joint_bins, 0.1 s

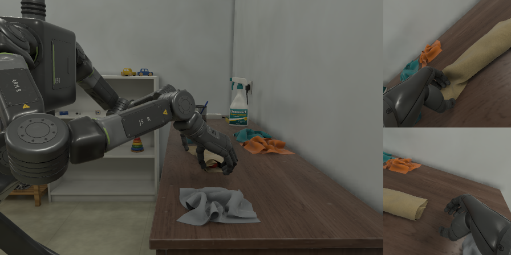R joints 42 43 -44 104 46 -60 53, 529 -155 853, 0 42 -91, 100 -1 0, 40, tips 15 20 124, 21 75 126, 4 75 125, -13 75 122, -27 77 109. L joints 33 35 -39 112 21 -82 44, 492 179 817, 2 0 -100, -100 0 -2, 36, tips 15 -21 124, 21 -72 125, 4 -73 125, -12 -73 122, -27 -74 109. Torso joints 276. Base. Camera 429 -964 1108, 5 98 -18, 100 -4 1

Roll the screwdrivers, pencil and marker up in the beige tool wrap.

128 128 128 128 128 128 128 106 128 128 128 128 128 128 128 128 128 128 128 128 128 128 128 128 128 128 128 128 128 128 100 128 128 128 128 128 128 127 129 127 128 128 128 128 128 128 128 128 128 128
